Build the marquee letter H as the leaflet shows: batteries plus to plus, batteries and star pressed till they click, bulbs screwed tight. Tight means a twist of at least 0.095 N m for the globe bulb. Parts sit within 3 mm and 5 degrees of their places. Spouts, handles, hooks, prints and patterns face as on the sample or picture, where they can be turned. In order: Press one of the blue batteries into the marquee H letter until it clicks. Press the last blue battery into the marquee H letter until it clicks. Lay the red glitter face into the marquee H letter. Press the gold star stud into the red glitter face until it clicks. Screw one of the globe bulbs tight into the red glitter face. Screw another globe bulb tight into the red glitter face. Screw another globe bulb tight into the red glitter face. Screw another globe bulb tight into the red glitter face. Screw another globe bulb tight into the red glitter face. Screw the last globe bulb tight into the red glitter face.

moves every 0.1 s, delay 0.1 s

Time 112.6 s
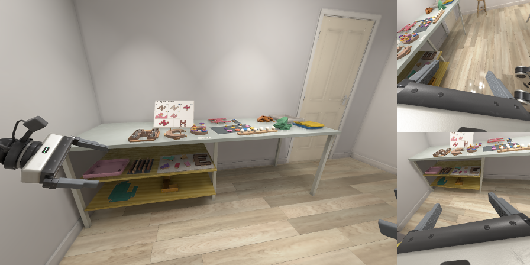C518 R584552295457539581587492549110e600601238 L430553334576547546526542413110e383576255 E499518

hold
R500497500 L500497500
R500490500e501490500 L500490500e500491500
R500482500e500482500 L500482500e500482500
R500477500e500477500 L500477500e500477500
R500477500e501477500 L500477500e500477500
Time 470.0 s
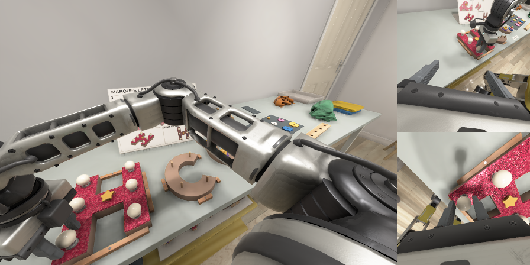C532 R428589280500600500471500596040e487526321 L388548228523556580596500472110e406574151 E456532

R500500500500443500500
R500500500500443500500
R500500500500443500500
R500500500500443500500e500500500
R500500500500444500500
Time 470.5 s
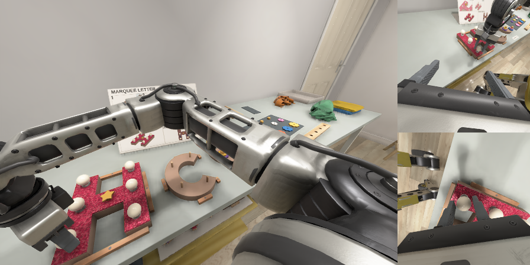C532 R428589280500600500403500523040e487528322 L388548228523556580596500472110e406574151 E456532

R500500500500444500500
R500500500500443500500
R500500500500443500500
R500500500501443500500
R500500500501443500500
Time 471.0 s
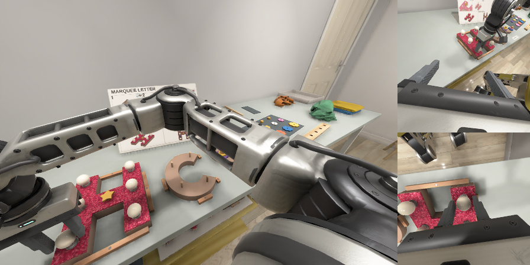C532 R428589280499600500431499428040e487530322 L388548228523556580596500472110e406574150 E456532

R500500500500444500500
R500500500500444500500
R500500500500443500500
R500500500500447500500
R500500500500467500500
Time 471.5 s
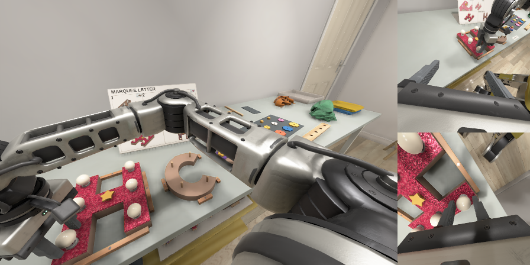C532 R428589280499600500527500404040e487532322 L388548228523556580596500472110e406574151 E456532

R500500500500487500500
hold
R500501500500500499489
hold
hold
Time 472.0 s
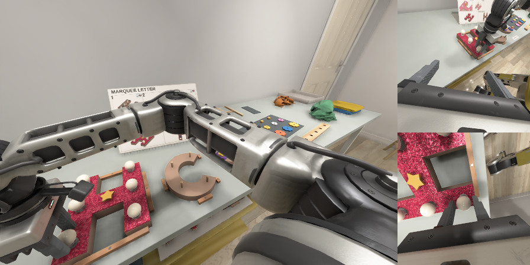C532 R428589280500600499546500411031e487532322 L388548228523556580596500472110e406574150 E456532

hold
R500500500500504500497
R500500500500523500500
R500500500500544500500
R500500500500555500500
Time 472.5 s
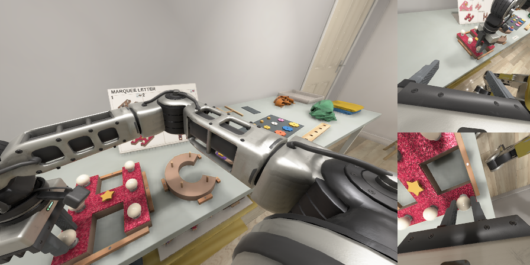C532 R428589280500600500524500403031e487532322 L388548228523556580596500472110e406574150 E456532

R500500500500557500500e501494500
R500500500500557500500
R500500500500556500500
R500500500500556500500
R500500500500557500500
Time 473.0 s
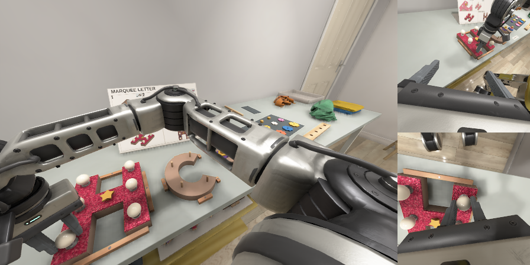C532 R428588280500600500429500429031e487529322 L388548228523556580596500472110e406573150 E456532

R500500500500557500500
R500500500500557500500
R500500500500557500500
R500500500500557500500
R500500500500557500500
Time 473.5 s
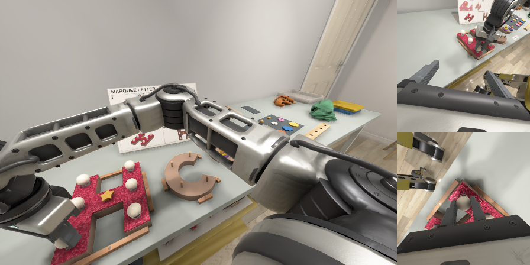C532 R428589280500600500403500526031e487528322 L388548228523556580596500472110e406573150 E456532

R500500500500557500500
R500500500500556500500e500493499
R500500500500556500500
R500500500500557500500
R500500500500557500500
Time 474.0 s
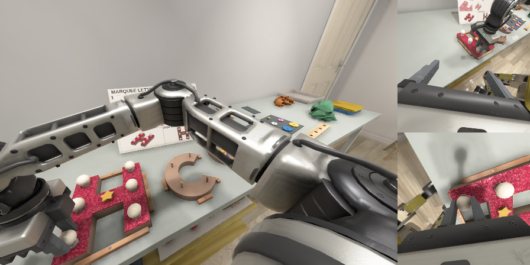C532 R428589280500600500483500599031e487526321 L388549228523556580596500472110e406574151 E456532

R500500500500557500500
R500500500500557500500
R500500500500557500500
R500500500500557500500
R500500500500556500500e501490498
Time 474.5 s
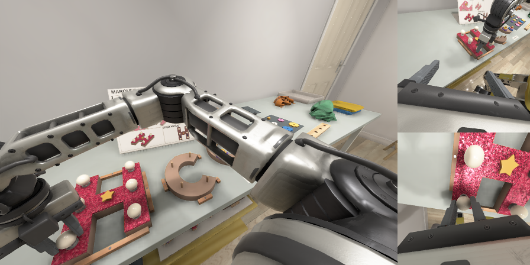C532 R428589280500600500577500564031e487523320 L388548228523556580596500472110e406574151 E456532

R500500500500556500500
R500500500500557500500
R500500500500553500500
R500500500500534500500
hold
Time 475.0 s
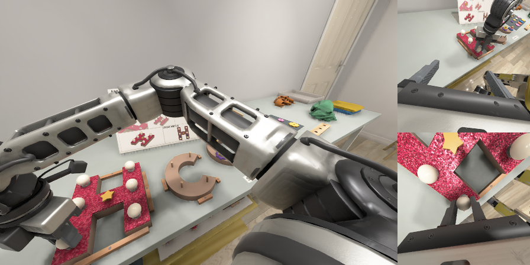C532 R428589280500600500598500479031e487519319 L388548228523556580596500472110e406574151 E456532

hold
hold
R500500500500500500509
hold
hold
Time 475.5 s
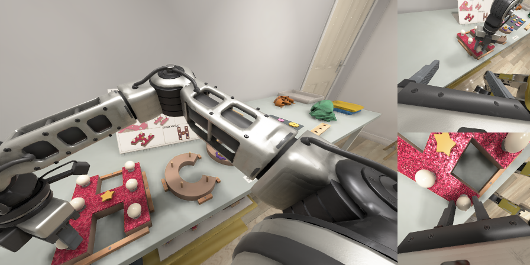C532 R428589280500600500597500477040e487519319 L388548228523556580596500472110e406574151 E456532

hold
R500500500500487500500
R500500500500465500500
R500500500500450500500
R500500500500445500500
R500500500500443500500
